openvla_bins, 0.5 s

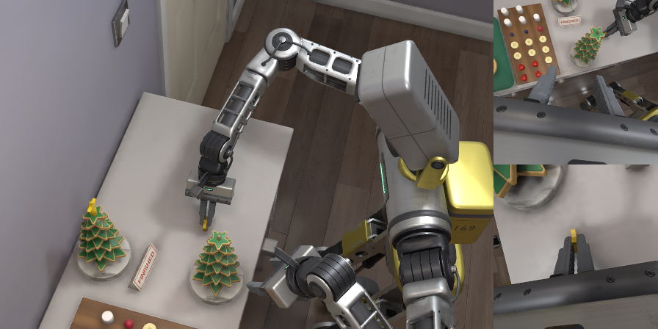R -99 135 1732, -14 84 53, -98 -20 6, 6. L 34 205 1312, -48 11 87, 66 -61 44, 55. Base. Camera 1564, 6 -55 -84

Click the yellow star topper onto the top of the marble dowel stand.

134 98 68 128 128 129 0 128 128 128 128 128 128 128 128 128 128
